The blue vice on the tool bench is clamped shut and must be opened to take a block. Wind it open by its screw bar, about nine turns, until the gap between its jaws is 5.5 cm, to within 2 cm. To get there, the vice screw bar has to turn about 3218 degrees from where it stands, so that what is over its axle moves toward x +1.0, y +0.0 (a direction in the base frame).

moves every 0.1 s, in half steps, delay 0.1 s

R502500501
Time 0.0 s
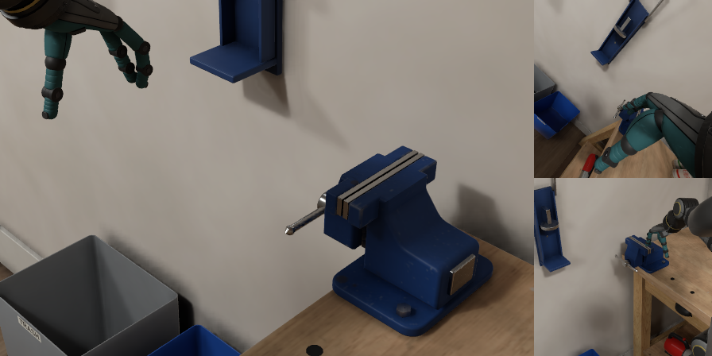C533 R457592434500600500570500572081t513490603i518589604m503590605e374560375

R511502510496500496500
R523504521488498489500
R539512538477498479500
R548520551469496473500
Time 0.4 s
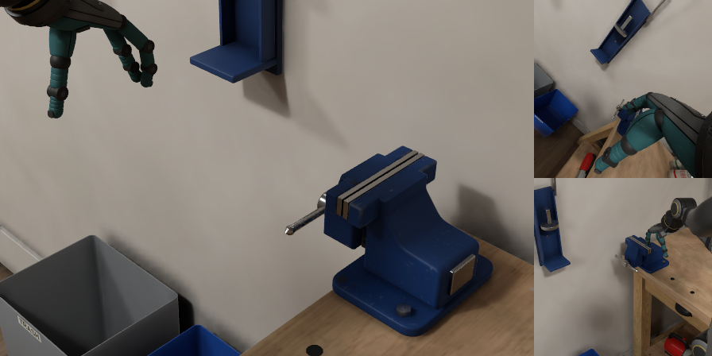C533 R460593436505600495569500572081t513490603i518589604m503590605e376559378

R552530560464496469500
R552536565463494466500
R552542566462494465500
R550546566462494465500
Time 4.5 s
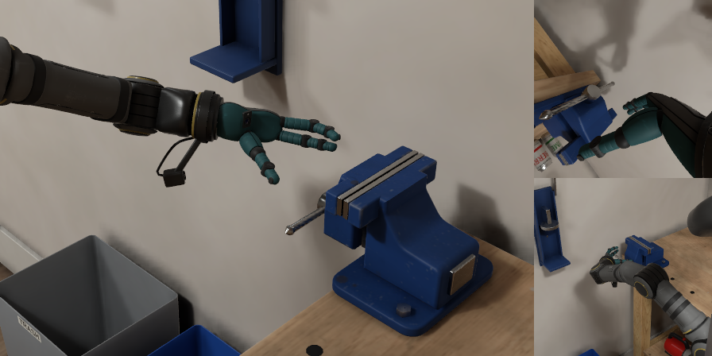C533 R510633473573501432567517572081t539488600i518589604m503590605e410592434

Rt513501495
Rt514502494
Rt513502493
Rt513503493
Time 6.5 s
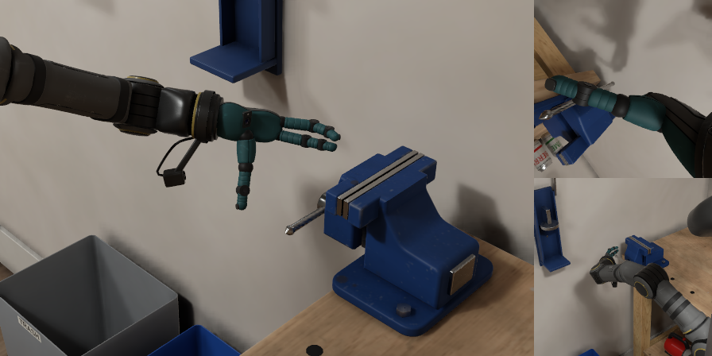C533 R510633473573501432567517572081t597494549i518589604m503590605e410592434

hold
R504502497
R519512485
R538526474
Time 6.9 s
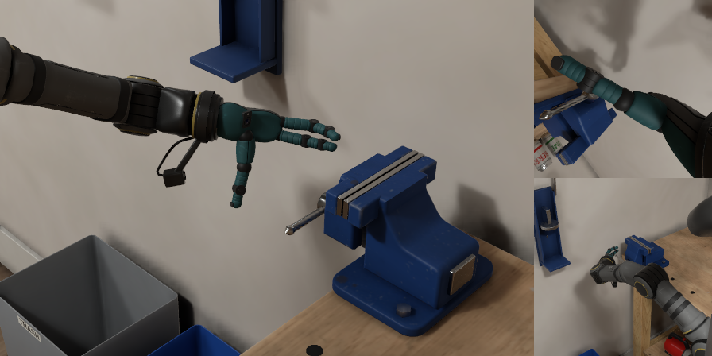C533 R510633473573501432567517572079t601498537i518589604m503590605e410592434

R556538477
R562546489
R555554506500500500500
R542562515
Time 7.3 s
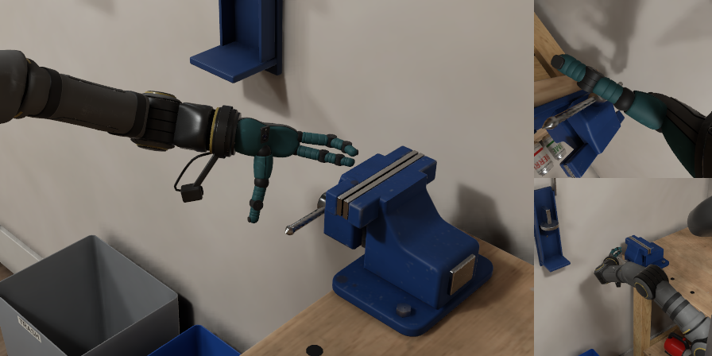C533 R517637470573500431568517572079t601498537i518589604m503590605e414596435

R528570516
R512580511
R496592494
R477606475
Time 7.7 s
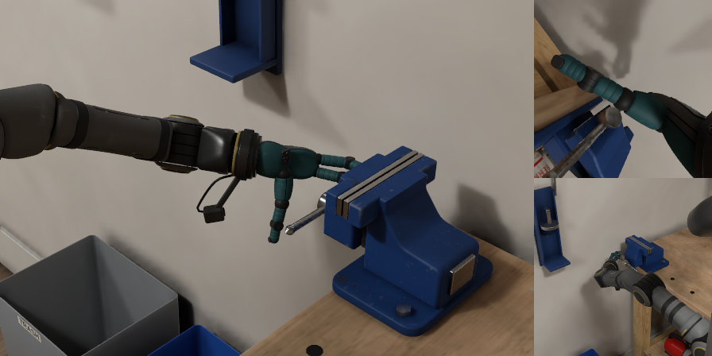C533 R522647472572500431568517571078t601498537i516588605m503590605e419608437

R452604449
R426586425
R407542404
R399494395e439392492
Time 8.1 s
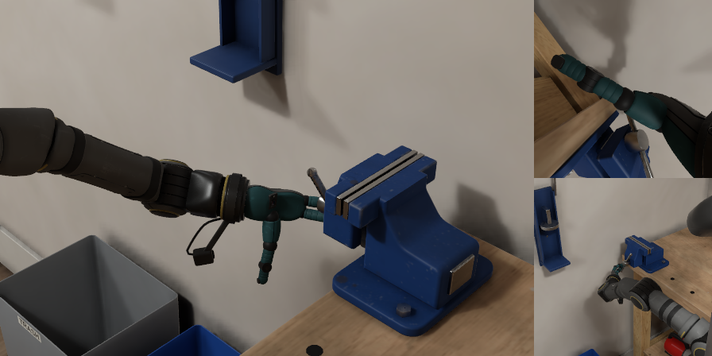C533 R517662467573500432567516572080t601498537i515592603m503590605e416610439

R410438403
R431396423
R464366460i500497501m499494501
R499356497i500497501m497493502
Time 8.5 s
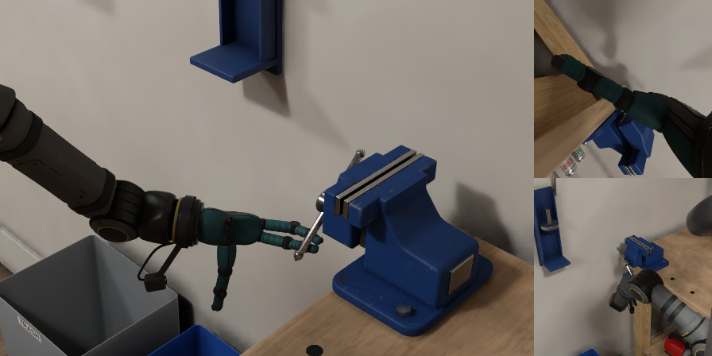C533 R503658454574500432567518572081t601498537i518592603m507597603e407593437

R537370537
R569396568
R590446593i500503499
R599500602
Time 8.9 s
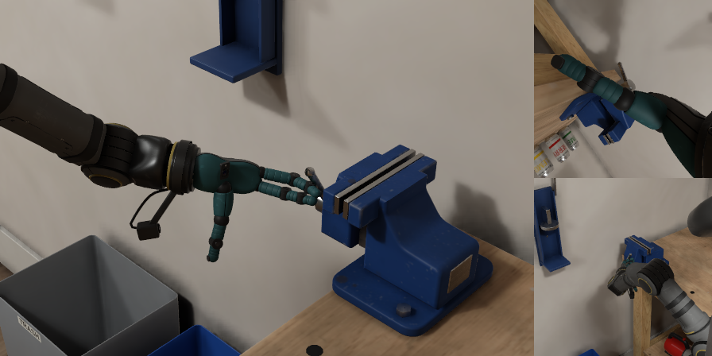C533 R505638456573500432567519572076t601498537i518586605m508589606e404584431

R587562593
R567606572
R532634534i500503499m500505499
R498648499
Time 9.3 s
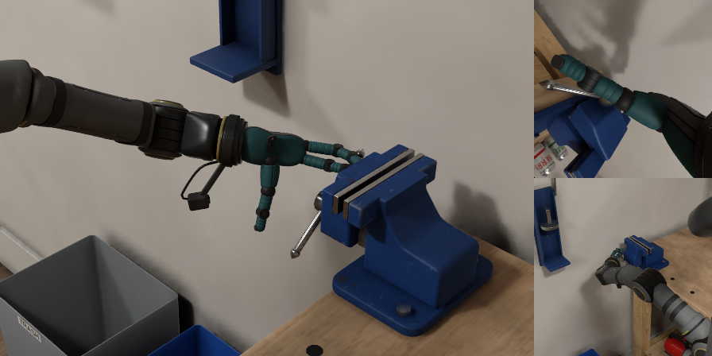C533 R518641470572500431568517571075t601498537i516583606m504588606e415601437

R459636461
R430610431
R408556407e444430510
R400500396
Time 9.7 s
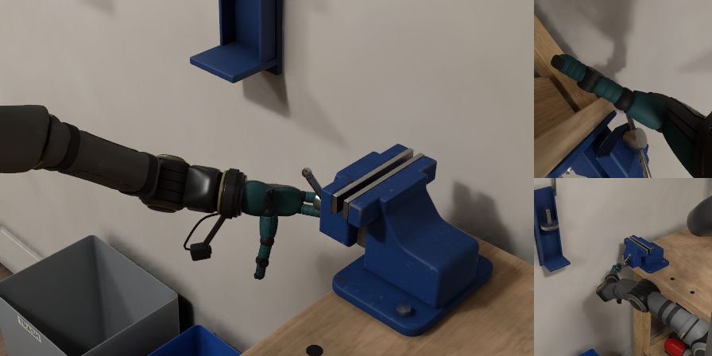C533 R516661469573500431568516572080t601498537i514592603m504589605e414610440

R410442403
R428400421
R462370456i500497501m499494501
R495356493i500502499m497491502
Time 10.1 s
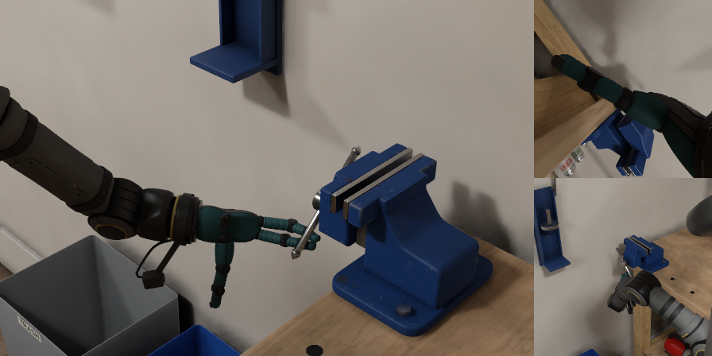C533 R502658455573500432567518572081t601498537i518592603m507596604e405594438

R536370536i500499500m495493502
R567396567
R591444591
R600496600
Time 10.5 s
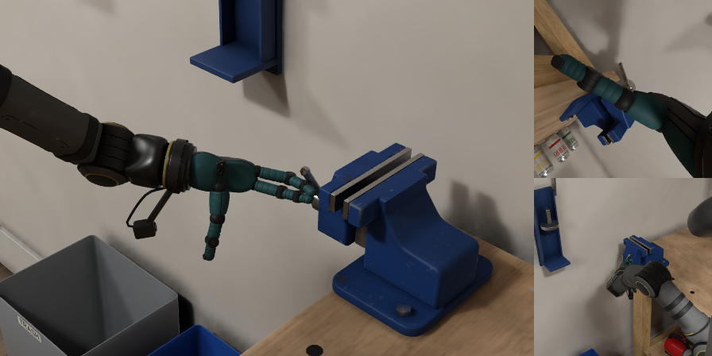C533 R504639457573500432567519572077t601498537i518587605m508588606e402584433

R590558593
R568602575m498505499
R532634539
R498648504
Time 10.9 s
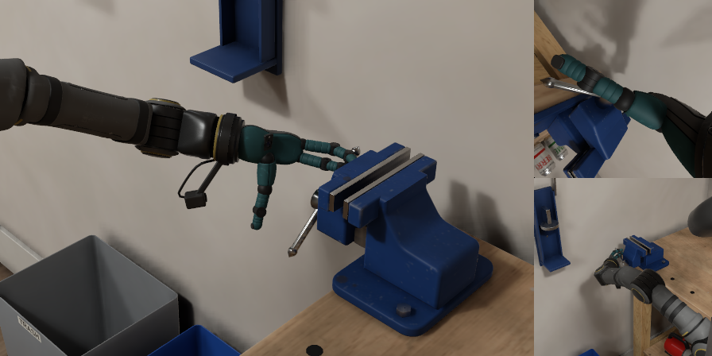C533 R518643472572500431568517571074t601498537i515581606m504588606e415607439

R462638465
R431614432
R411560406
R399504393e428400500
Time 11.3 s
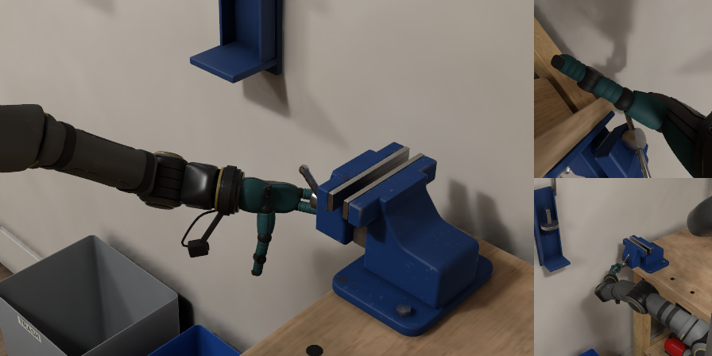C533 R515661470573500431568516572078t601498537i514588604m503590605e413611441

R407446401
R426404420
R460372455
R493358492i500504499m499493502
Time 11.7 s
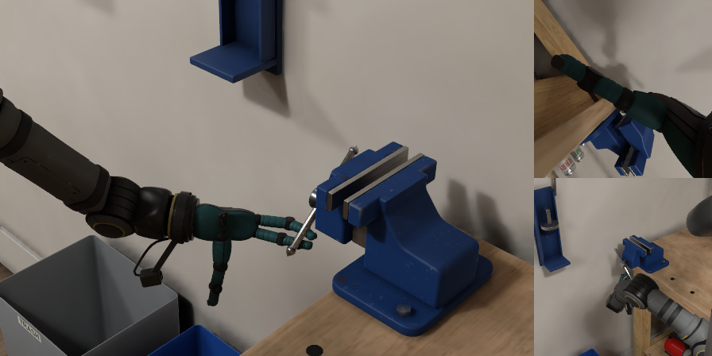C533 R501658456573500432567518572081t601498537i518589604m505595604e402595440

R530368533i500502499m496493502
R563394566
R589440590
R600494600
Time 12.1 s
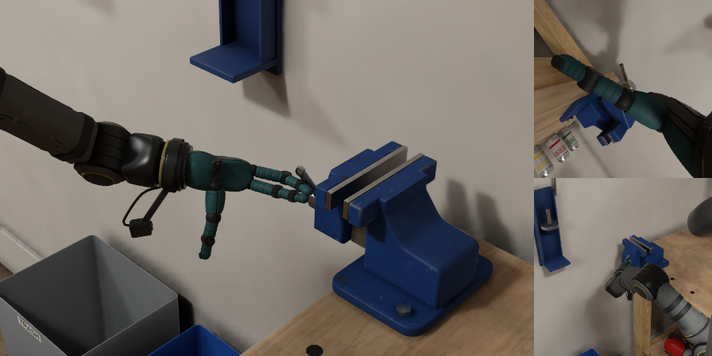C533 R502639458573500431567519572077t601498537i518586605m508589606e400585434

R591554595
R569598575
R536630540
R502648505
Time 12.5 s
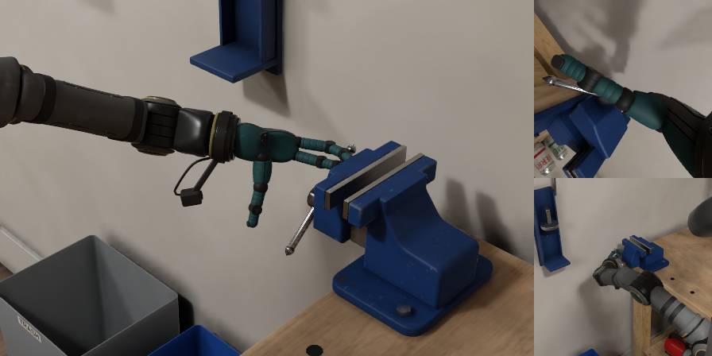C533 R516641472572500431568517571074t601498537i516582606m504586606e412602439

R463640466
R439618440
R443576440
R463536454
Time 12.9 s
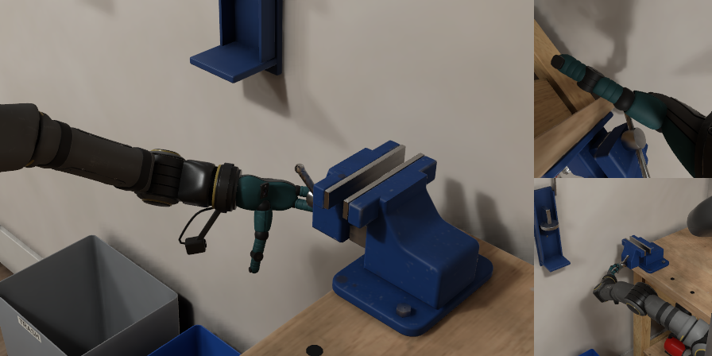C533 R514661471573500431568516572078t601498537i514588604m503590605e411612442

R483514476
hold
hold
hold
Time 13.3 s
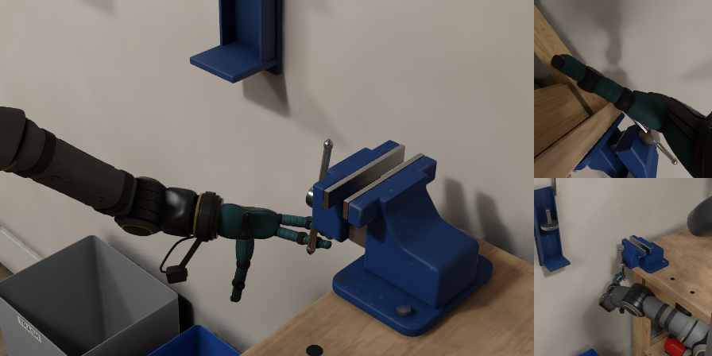C533 R509666466573500431567517572078t601498537i517587605m504590605e408610444

R467486468
R438468437e452422494
R423432423
R429396428
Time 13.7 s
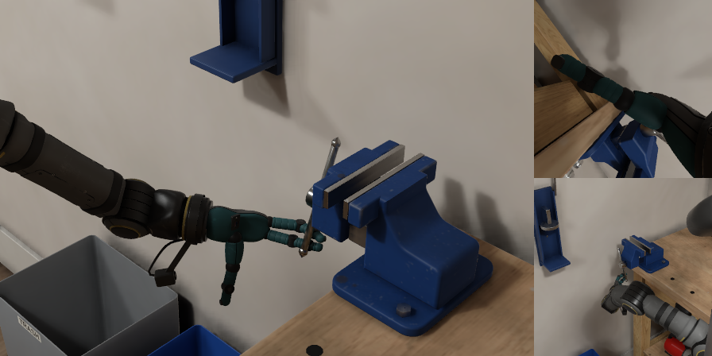C533 R504664461573500432567518572080t601498537i518591604m504590605e405605444

R460370460
R492358494i500502499m498496501
R532368534i500502499m495495501
R563392566m494495501
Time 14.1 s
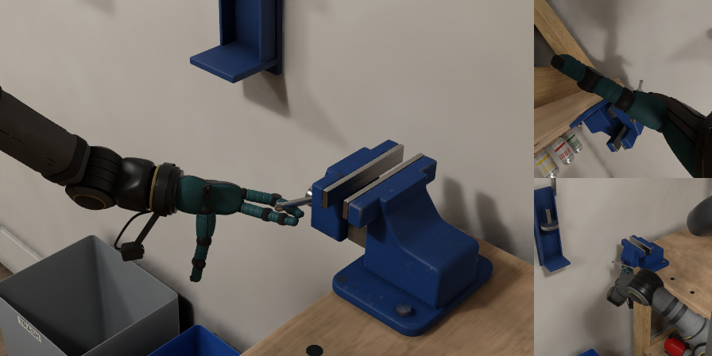C533 R498646456573500432567519572080t601498537i518587605m510594604e397588438

R587438589
R599490602
R593552596
R573598577
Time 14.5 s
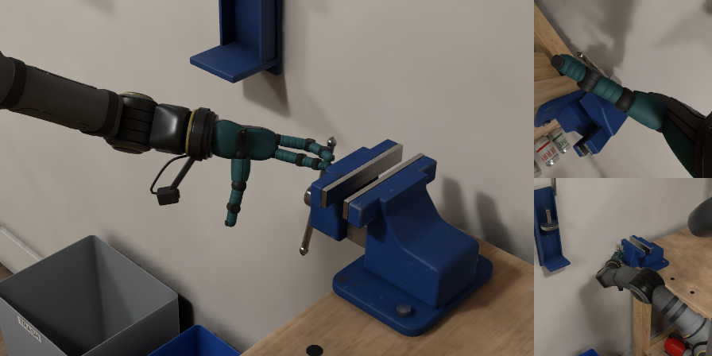C533 R510636468572500431568518571074t601498537i518586605m504584606e403591437

R540630540
R506648505
R467642468
R434620435
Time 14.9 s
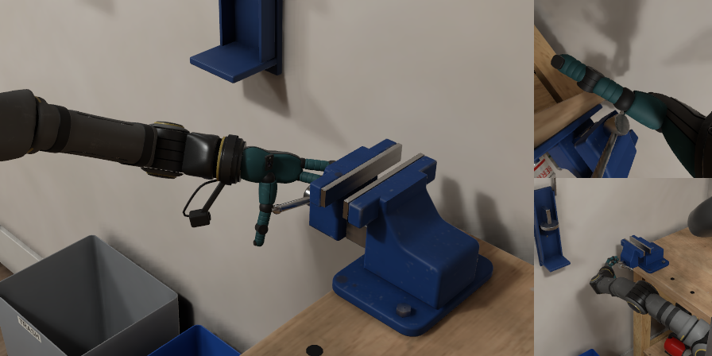C533 R516653475572500431568516571076t601498537i513583606m503589605e413611441

R412570408
R401514394
R407454399
R423408416
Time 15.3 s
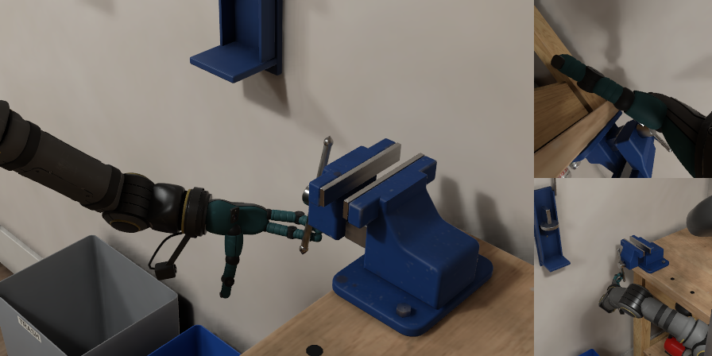C533 R504663464574500432567517573080t601498537i517591603m503590605e403607445

R456376449
R488360485i500502499m498493502
R528368528i500502499m496493502
R561388560m494493502
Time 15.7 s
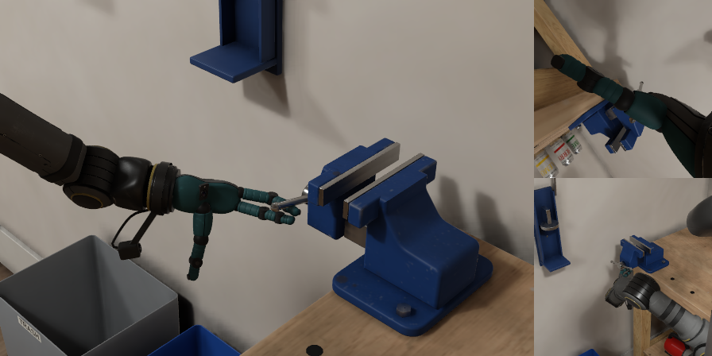C533 R497646457573501432567519572080t601498537i518587605m510595604e394590440

R586434586
R600484600
R593546596
R575594578
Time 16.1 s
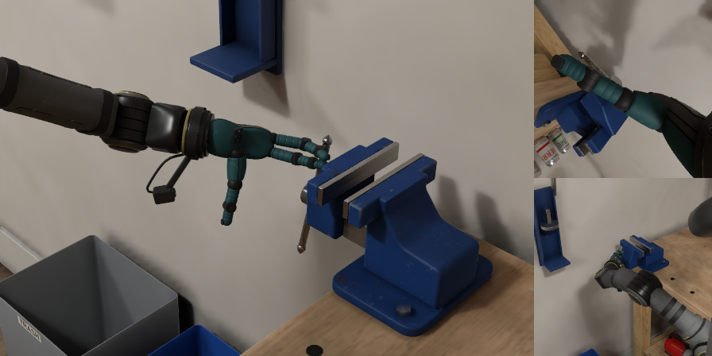C533 R509636469572500431568518571074t601498537i518586605m505584606e401592439

R541630543
R509648509
R470644471i503508498
R437622439e450500524
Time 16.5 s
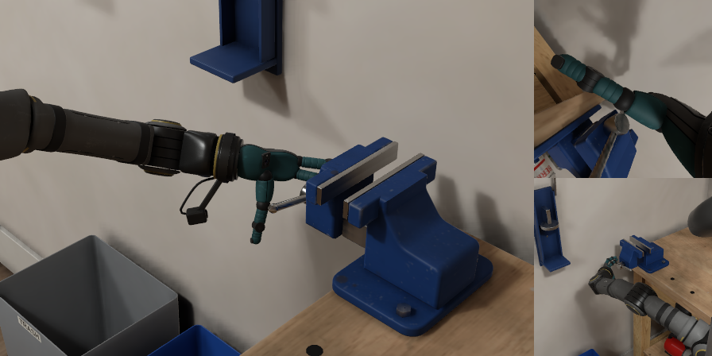C533 R515652476572500431568516571076t601498537i513583606m503589605e411611442

R413572411
R400514396
R405456400
R423410414
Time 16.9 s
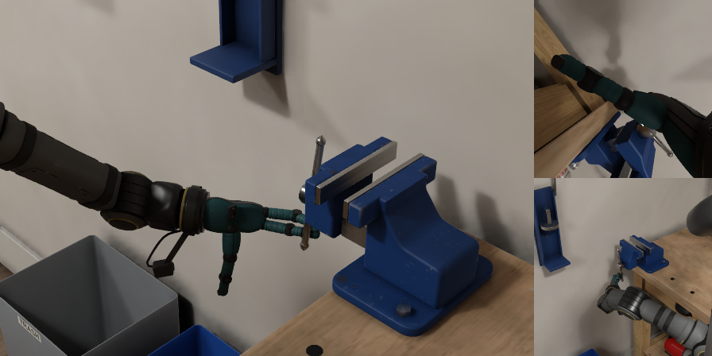C533 R503663465573500432567517572081t601498537i517595602m504591605e402608446

R453376447i501496502m499495501
R487358482i500501500
R526366524i500499501m495493502
R558386558m494493502
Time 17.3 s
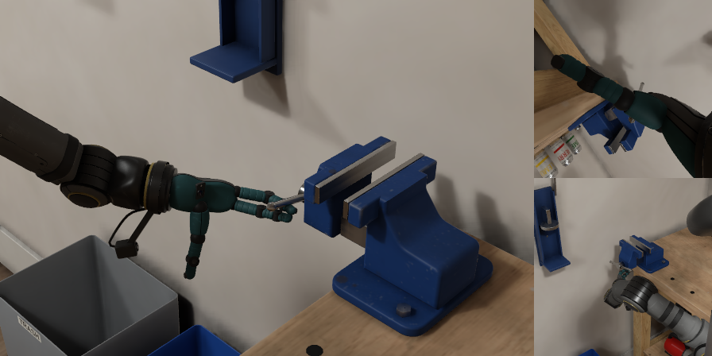C533 R496647458573500432567519572081t601498537i518590604m509596604e392591441

R585432585
R600482600
R595542595
R578590580
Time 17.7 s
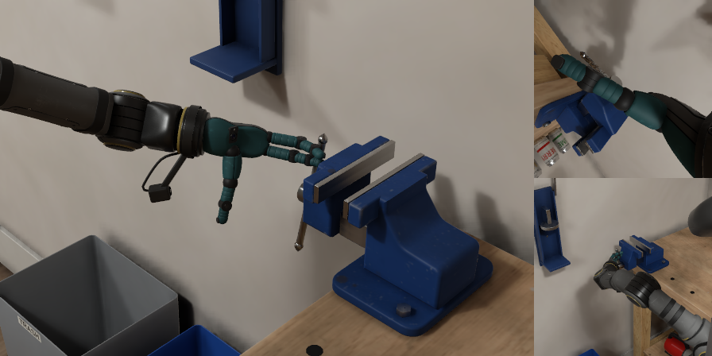C533 R508636470572500431568518571076t601498537i518589604m505584606e399592440

R544628547m500504499
R512648511m500502500
R472644472
R439622438
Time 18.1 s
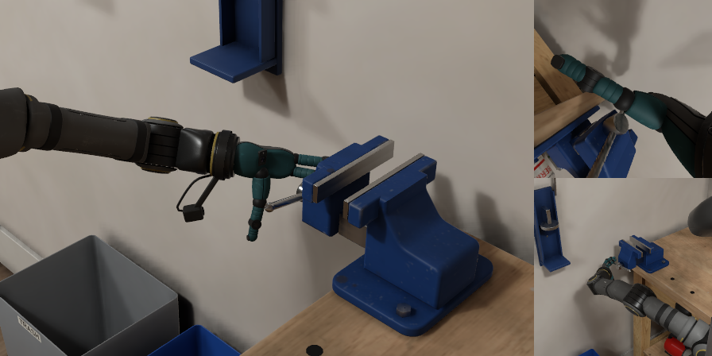C533 R514652477572500431568516571077t601498537i513586605m504590605e410612443

R415574412
R402520397
R406460398
R421416413
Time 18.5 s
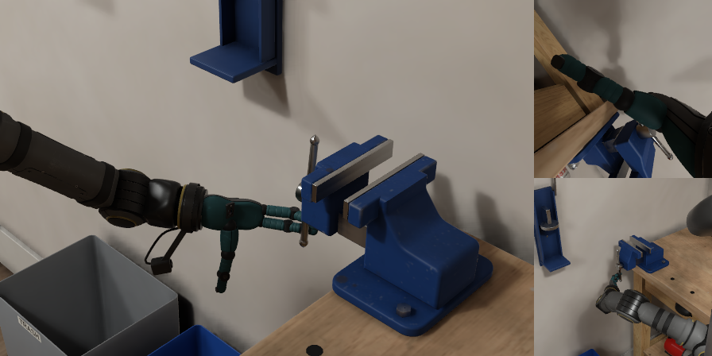C533 R502663466573500432567517572081t601498537i516595601m504592605e400610447

R449380445i500496502m499495501
R481360479i500501500m497491502
R522364522i500498501m495492502
R557384556
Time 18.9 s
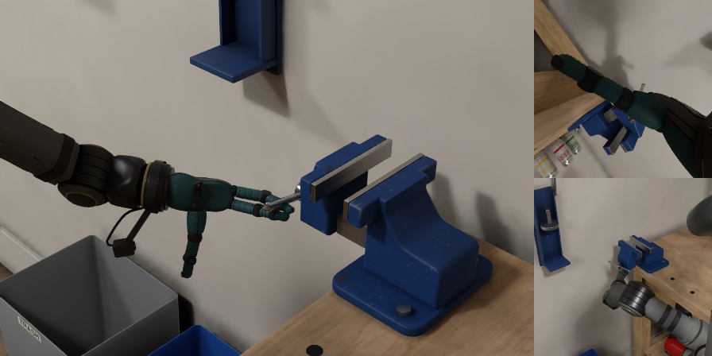C533 R495647459573500432567519572081t601498537i518591603m509596604e389593443

R585428584
R598478599
R594538597
R579580583
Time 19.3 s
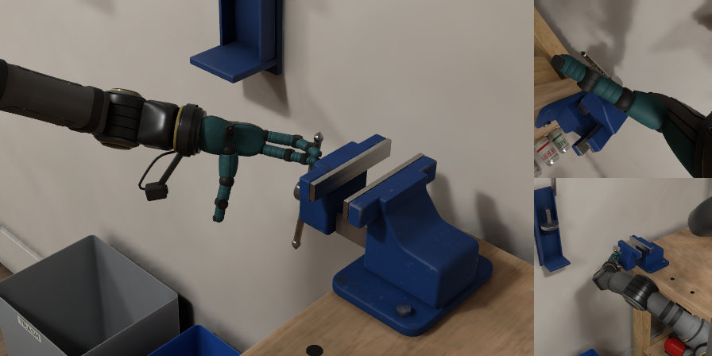C533 R506636471572500431568518571076t601498537i518589604m505584607e397593441

R553580554
hold
hold
R504512502
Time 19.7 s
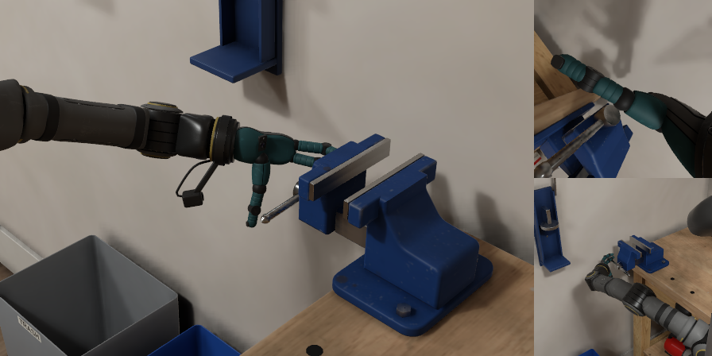C533 R515646479572500431568517571078t601498537i517587605m503589606e409610443

hold
hold
R494548495
R483592485
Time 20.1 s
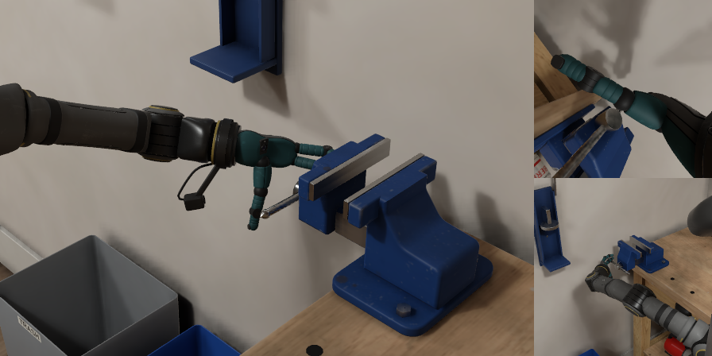C533 R515647480573500431568517572078t601498537i517588605m503589606e410612443

R461618462
R438614437
R414572414
R402520397e401428515
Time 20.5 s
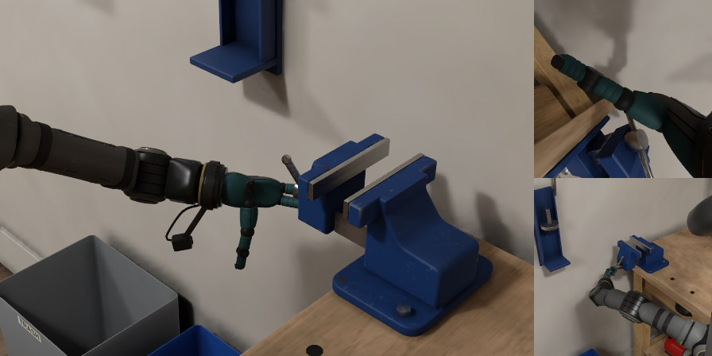C533 R509662475573500432567516572080t601498537i515591603m503590605e406615446

R406462398
R420416410
R450380443i501496502m500496501
R482358478i500501500m498491502
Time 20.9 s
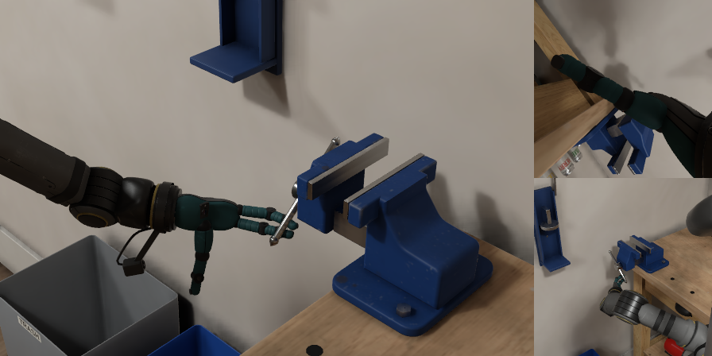C533 R495658461574500432567518572081t601498537i518591603m507597604e390603447

R521362520i500499501m496492502
R556380553
R584424583
R598472599
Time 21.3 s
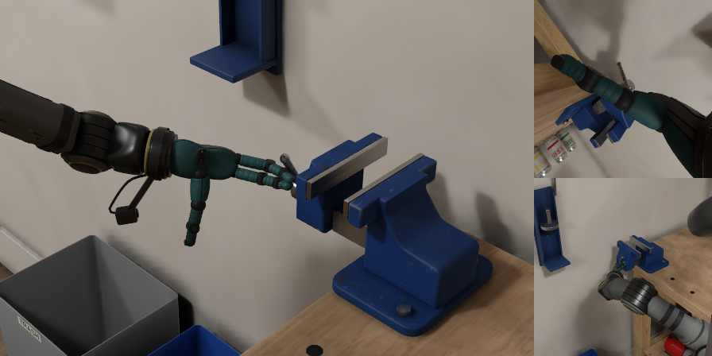C533 R499637466573500431567518572077t601498537i518589604m507586606e391591441

R596534598
R581584584
R551624550
R519646516
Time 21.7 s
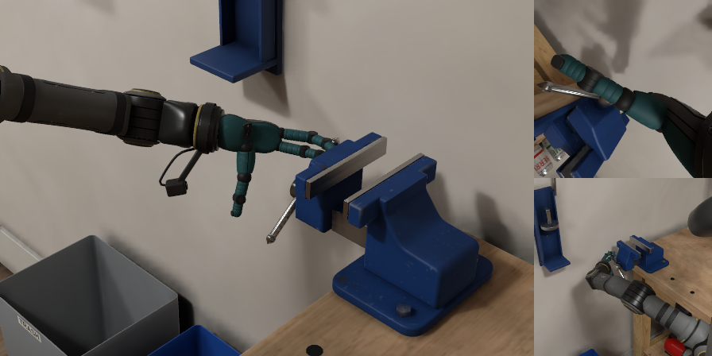C533 R511641478572500431568517571075t601498537i516583606m504588606e403603443

R479646476
R446628443
R418582414
R402528397
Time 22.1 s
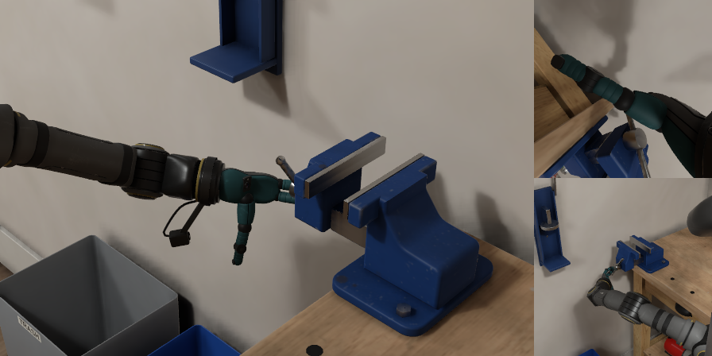C533 R508662476573500432567516572080t601498537i515592603m503590605e405616446

R404466398
R417420411
R447384442i501496502m500495501
R478362473i500501500
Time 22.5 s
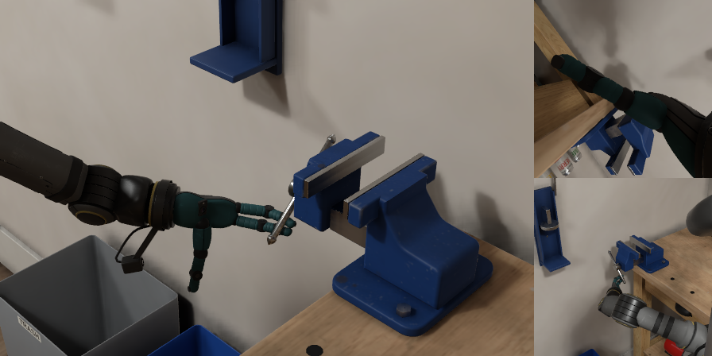C533 R494658462573500432567518572081t601498537i518592603m507597604e388605448

R517364515i500498501m495493502
R553380551m494493502
R582420582
R596466598
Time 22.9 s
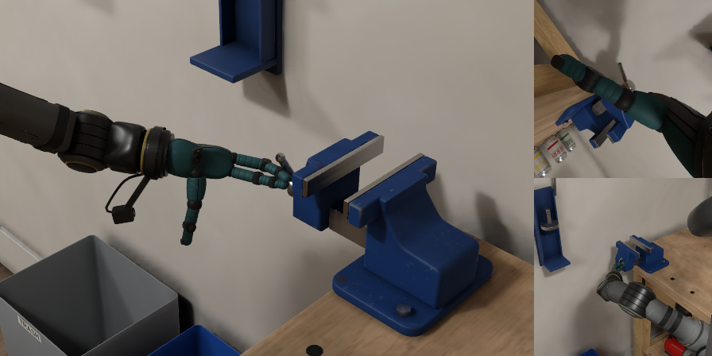C533 R496638465573500432567519572078t601498537i518589604m508588606e386591442

R591512591
R573542573
R546544546
hold
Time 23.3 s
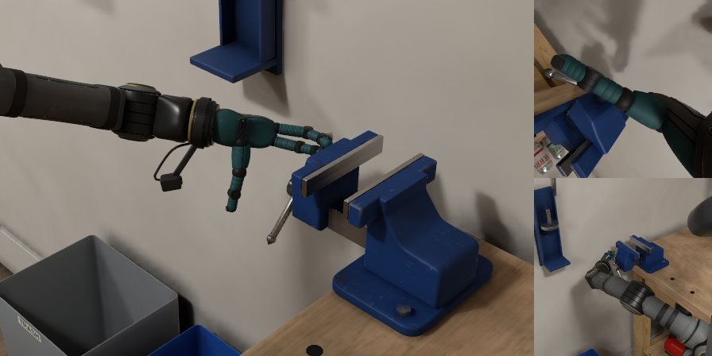C533 R509638478572500431568517571076t601498537i517586605m503588606e401602444

hold
hold
hold
hold
R483496512t495496513
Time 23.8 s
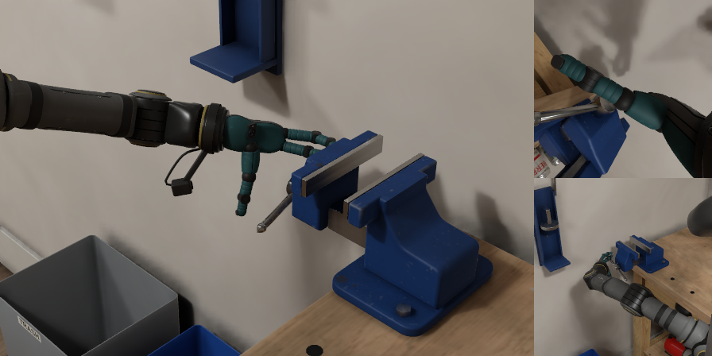C533 R511641480573500431568517572078t601498537i517587605m503589606e405607444

R463490524t479489538i501503499
R433486531t455487553
R407484529t431493551
R390484509t433501532i499500500
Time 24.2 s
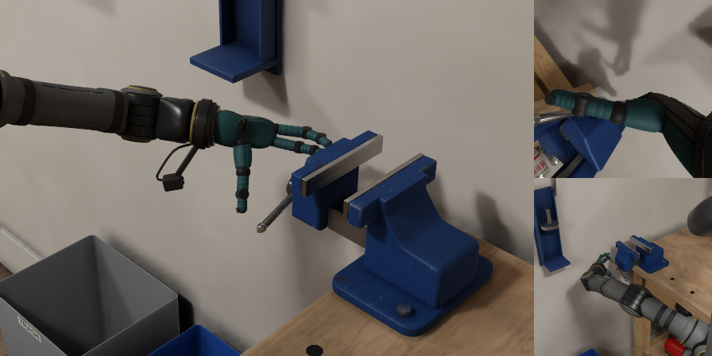C533 R507640483573500431567517572081t583488571i518589604m503589606e402606445

R387482492i500499500
R414486483
Rt491502501
hold
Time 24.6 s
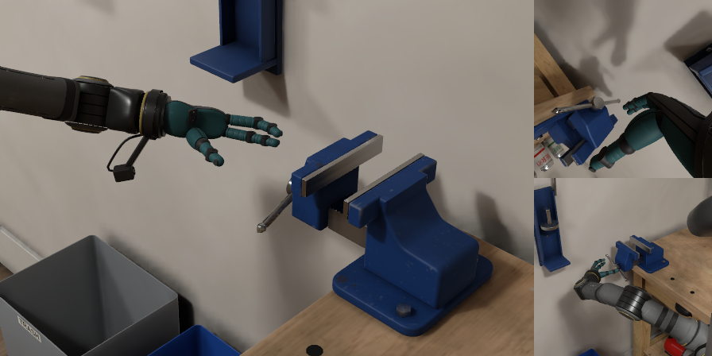C533 R490638484573500432567517572081t518488603i518588604m503589606e390598445

Rt497501500
hold
hold
R501500498
